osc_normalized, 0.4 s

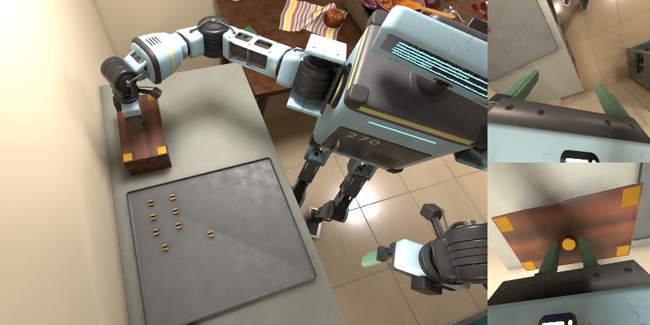R 226 -747 133, 1 -1 -100, 80 60 0, 36. L 480 20 356, 0 -1 -100, 0 100 -1, 110. Base. Camera 657 -293 946, -45 -8 -89, -32 94 8

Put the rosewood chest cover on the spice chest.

[0.000, 0.002, 0.348, 0.000, 0.000, 0.000, 0.34, 0.000, 0.000, 0.000, 0.000, 0.000, 0.000, -1.00, 0.000, 0.000, 0.000]
